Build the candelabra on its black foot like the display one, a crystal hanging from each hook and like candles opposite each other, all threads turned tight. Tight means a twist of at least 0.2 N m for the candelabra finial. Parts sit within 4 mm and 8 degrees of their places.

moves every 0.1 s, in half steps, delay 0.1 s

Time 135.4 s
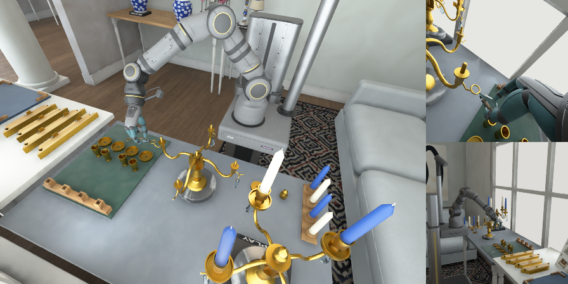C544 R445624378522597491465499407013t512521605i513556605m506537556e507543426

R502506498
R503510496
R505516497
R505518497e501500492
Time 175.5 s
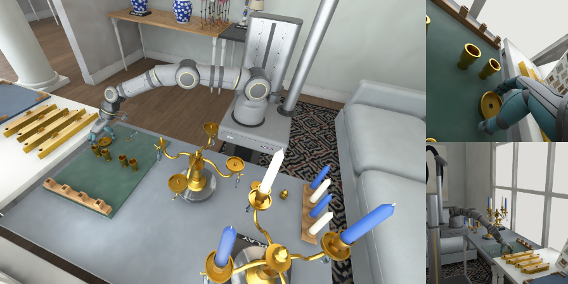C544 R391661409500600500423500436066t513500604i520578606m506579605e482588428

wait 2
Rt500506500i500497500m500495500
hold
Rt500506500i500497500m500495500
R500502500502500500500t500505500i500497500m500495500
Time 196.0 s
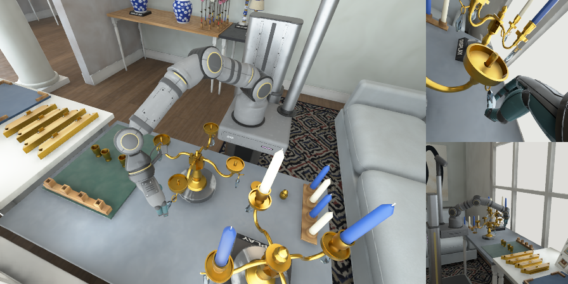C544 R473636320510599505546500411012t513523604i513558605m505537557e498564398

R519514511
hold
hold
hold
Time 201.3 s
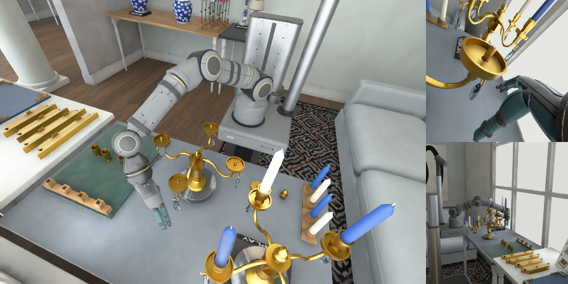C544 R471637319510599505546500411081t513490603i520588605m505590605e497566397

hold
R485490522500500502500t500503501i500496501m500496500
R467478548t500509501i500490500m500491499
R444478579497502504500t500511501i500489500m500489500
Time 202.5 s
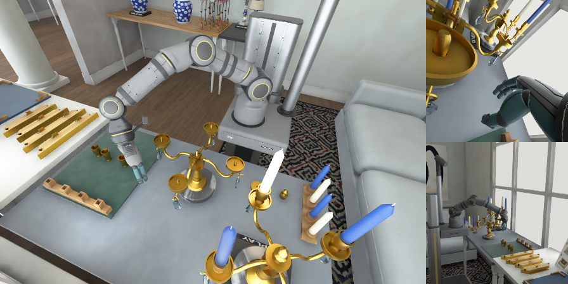C544 R448635352504600501544499410042t513513605i520567605m505568605e492562415

R424536610499504506500t501512498i500495499m500495499
R439548590t500502500i500498500m500498500
R454556566499502504500t500497500i500501500m500499500
R474546539i500502500m500502500
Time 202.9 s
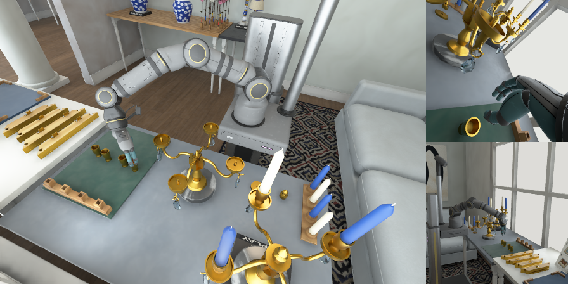C544 R436640370501600500542500409030t513520604i520562605m505563605e488567422

Rm500501500
hold
hold
hold
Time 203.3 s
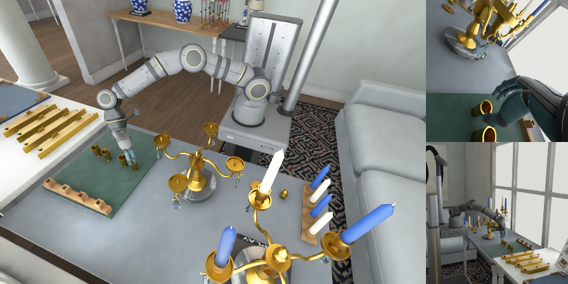C544 R432645375500600500542500409038t513514604i520564605m505564605e486571423

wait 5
R502520498
R503538496
R503548496
R501546496
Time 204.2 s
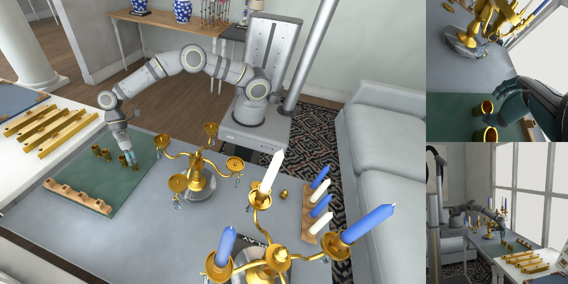C544 R433647374500600500542500409038t513514604i520564605m505564605e486572423

R500532498
hold
hold
hold
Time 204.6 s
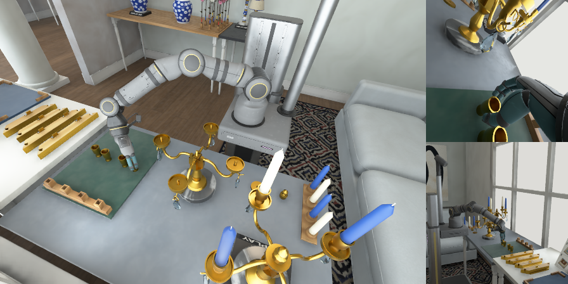C544 R433653374500600500542500409038t513514604i520564605m505564605e485575423

hold
Rt500503500i500498500m500498500
Rt500505500i500496500m500495500
Rt500505500i500496500
Rt500505500i500496500m500495500
Rt500504500i500496500m500496500
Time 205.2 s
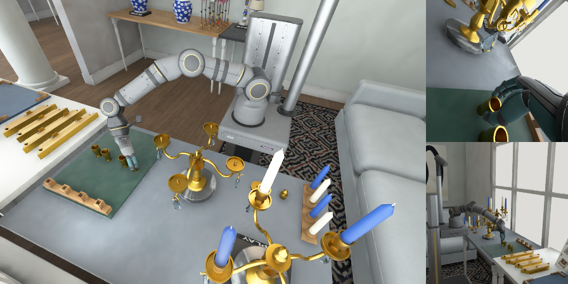C544 R433653374500600500542500409030t513518604i520561605m505561605e485575423

Rt500504500i500496500m500495500
Rt500499500i500496500m500501500
Rt500503499i500501500m500499500
Rt500508498i500499499m500498499
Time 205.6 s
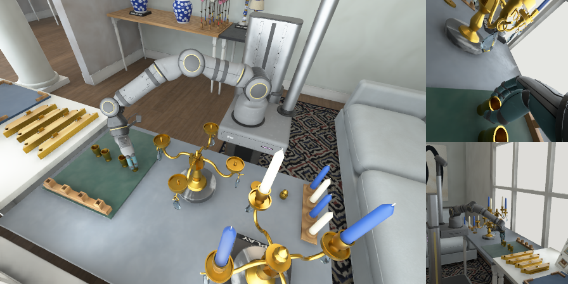C544 R433653374500600500542500409026t513519605i520557605m505557605e485575423

Rt501511497i499498499m500495498
Rt500507499m500496499
hold
R500498500t500507499i500496500m500496499
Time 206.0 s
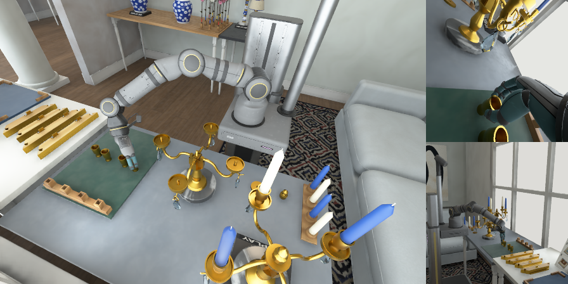C544 R433653374500600500542500409024t513521604i520558605m505558605e485575423

R502478498
R507452493500498500500
R519420482500496500500
R531396470500494500500t500508498
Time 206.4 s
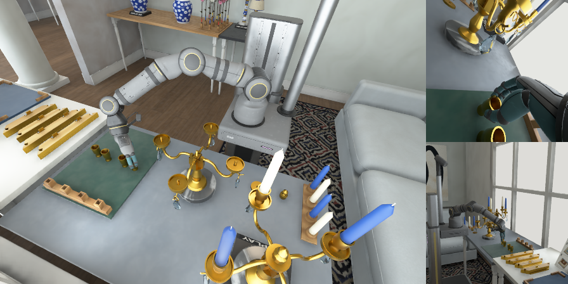C544 R433650374500600500542500409024t513521604i520558605m505558605e486573423

R544380458500490498500t500509498m500495498
R556374449500488498500t501510498i499496499
R562374444502488498500
R569378439502486498500
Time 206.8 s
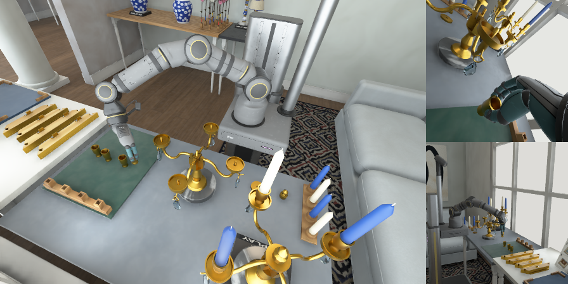C544 R439633369500600500546500411024t513521604i520558605m505557605e491562422

R576386432502486498500
R581396427500486498500
R590410418500486498500
R597422413500486498500
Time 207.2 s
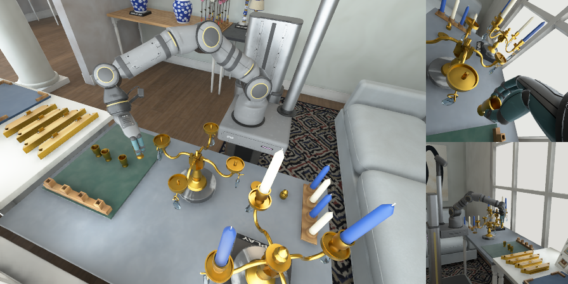C544 R450614359500600501552501415024t513521604i520558605m505557605e498552419

R604434408502486498500
R606444406502486498500
R607452404502488500500
R604462406500488500500
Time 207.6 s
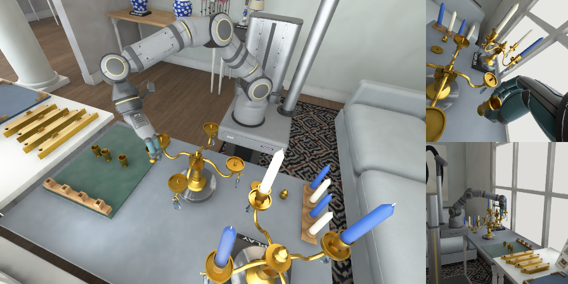C544 R465602345501600502559501419024t513521604i520558605m505557605e505546414

R590482418500490500500
R572504435
R544514460
hold
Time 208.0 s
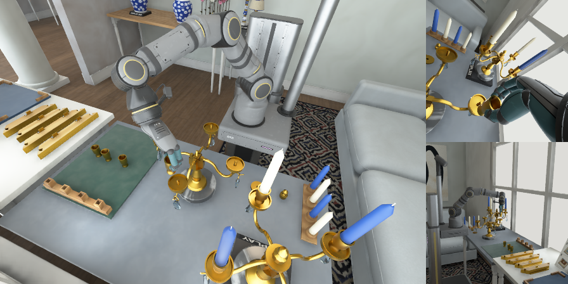C544 R480598331501600503563502423024t513521604i520558605m505557605e510544409

hold
hold
hold
hold
hold
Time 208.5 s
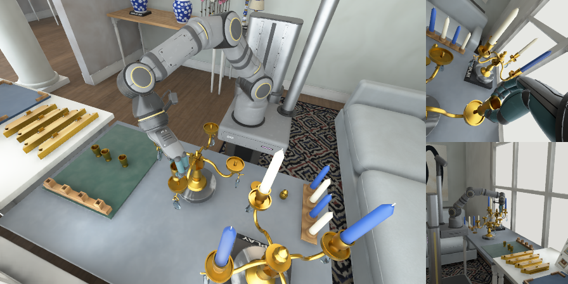C544 R483599329501600502563501423024t513521604i520558605m505557605e510544408

hold
R498504502
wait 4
R502508500501500494500
R502514500501500490500
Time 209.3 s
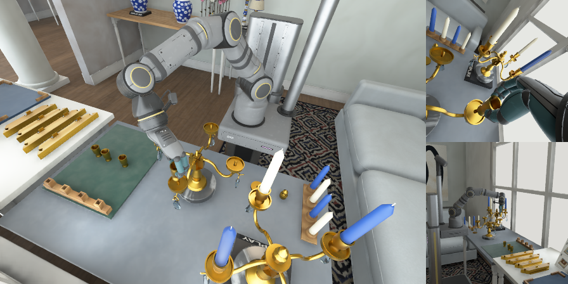C544 R483600329501600502563501423024t513521604i520558605m505557605e510544408

R502522500501500490500
R500524500
R500526500
R500528500
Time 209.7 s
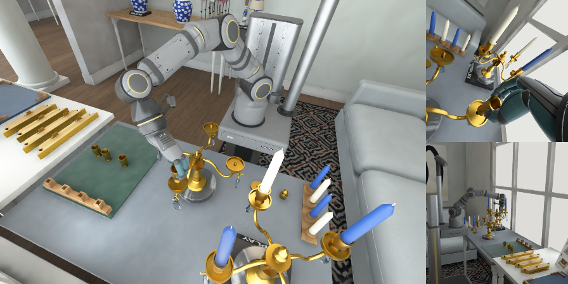C544 R483602329505600503564499423024t513521604i520558605m505557605e508546408

R500530500
R500528500
R500522500
hold
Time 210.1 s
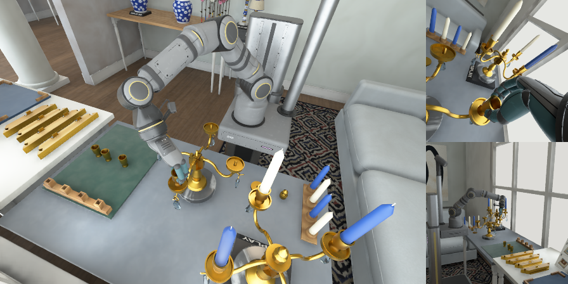C544 R483607329505600503563499423024t513521604i520558605m505557605e507547407

Rt499509498i499495499
hold
hold
Rt500505499i500498499m500498499
